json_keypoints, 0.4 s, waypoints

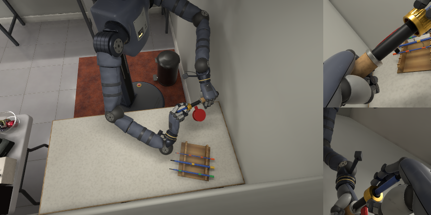R 482 -290 243, 52 85 12, -58 24 78, 25, tips 15 31 124, 24 69 125, 7 72 125, -10 42 56, -22 41 51. L 567 -211 178, 15 -30 -94, -64 70 -32, 0, tips 14 -60 112, 21 -41 67, 4 -39 65, -10 -35 63, -20 -30 57. Base. Camera 495 -700 1032, -15 42 -90, 93 36 2
{"right": {"points": [420.0, -391.2, 228.8, 495.1, -295.0, 225.3, 469.3, -284.0, 260.2], "thumb": [15.5, 30.6, 124.0], "index": [23.8, 69.2, 125.0], "middle": [6.6, 71.5, 125.0], "ring": [-10.4, 42.0, 56.2], "little": [-21.6, 41.4, 51.3]}, "left": {"points": [549.3, -175.5, 291.5, 560.7, -204.2, 175.1, 573.5, -218.1, 181.5], "thumb": [14.0, -60.4, 111.7], "index": [21.2, -40.7, 66.6], "middle": [4.3, -38.6, 65.4], "ring": [-10.4, -34.7, 62.7], "little": [-19.6, -30.0, 57.0]}, "base": [0.0, 0.0, 0.000]}

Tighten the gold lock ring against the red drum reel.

{"right": {"points": [407.6, -380.7, 223.8, 483.5, -286.7, 229.7, 479.1, -289.8, 259.2], "thumb": [17.2, 49.8, 117.7], "index": [22.2, 59.5, 122.4], "middle": [6.4, 63.3, 122.7], "ring": [-10.6, 42.3, 55.9], "little": [-21.2, 41.4, 51.2]}, "left": {"points": [542.7, -172.0, 286.1, 569.7, -210.3, 175.1, 581.6, -223.4, 184.4], "thumb": [15.9, -74.5, 102.4], "index": [21.5, -43.8, 63.8], "middle": [3.9, -41.1, 58.8], "ring": [-11.2, -37.9, 59.1], "little": [-17.8, -30.0, 54.3]}}
